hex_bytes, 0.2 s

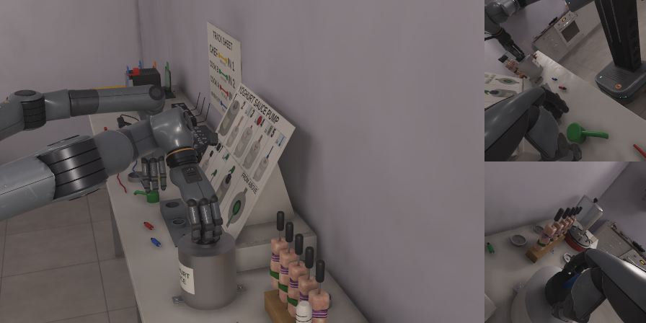R -98 621 1221, 0 100 1, 43 1 -91, 49, tips 16 14 124, 27 80 125, 6 80 125, -15 73 121. L -281 723 1717, 0 100 0, -15 0 99, 62, tips 17 -7 124, 27 -86 125, 6 -86 125, -16 -86 121. Camera 1600, -1 36 93, 100 3 0

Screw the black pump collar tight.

8068008037F7804CE1A4F8008008008008008008008008008008008008028018008008008025AF800800800800800800800800800800800800
